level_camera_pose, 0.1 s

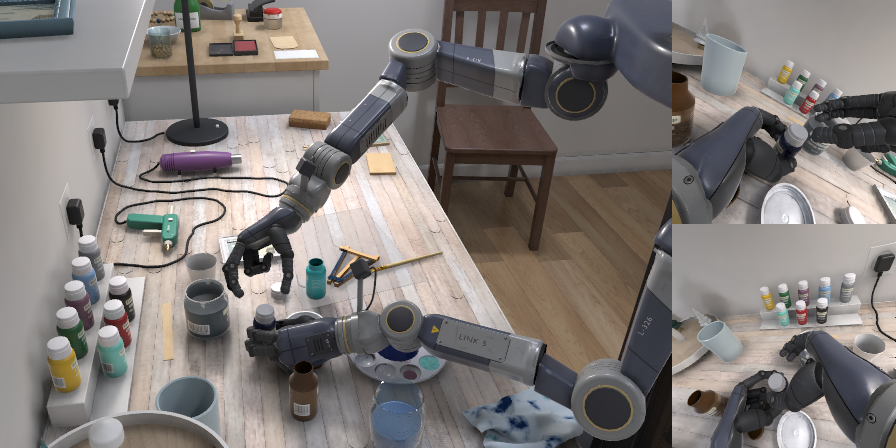R -108 657 865, 6 68 -73, -100 8 -1, 60, tips 15 9 124, 23 84 126, 6 84 125, -10 40 66, -22 39 59. L -105 733 846, -66 41 63, 71 8 70, 28, tips 15 -25 124, 24 -67 125, 6 -69 125, -10 -43 56, -22 -42 51. Camera 768, 1 53 85, 100 -2 0
R473664466506568427400508499060t500500500i500500500m500500500r500500500l500500500 L474683462434541563571508570028t500500500i500500500m500500500r500500500l500500500

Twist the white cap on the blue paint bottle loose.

R473665467510558419401505491060 L474683462434541563571508570013t502472490i497516495m500513496l501501500
